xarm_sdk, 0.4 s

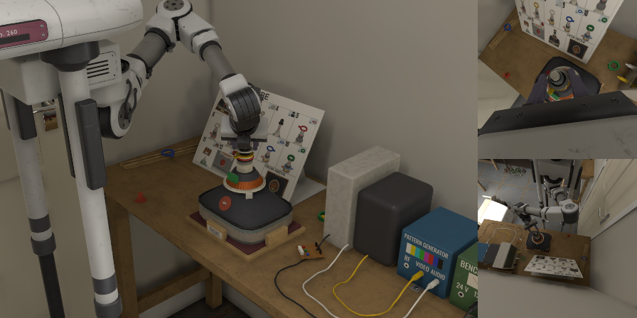R 581 -87 1007, 46 48 -74, 70 -71 -2, 41. Base. Camera -332 -1087 1635, 60 67 -44, 75 -67 0
arm.set_servo_cartesian([580.7, -87.1, 1006.7, -178.2, -41.9, 43.6])
arm.set_gripper_position(319)
base.move(0.0, 0.0, 0.0)

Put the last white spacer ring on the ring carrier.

arm.set_servo_cartesian([581.2, -87.2, 999.1, -178.2, -41.9, 43.7])
arm.set_gripper_position(291)
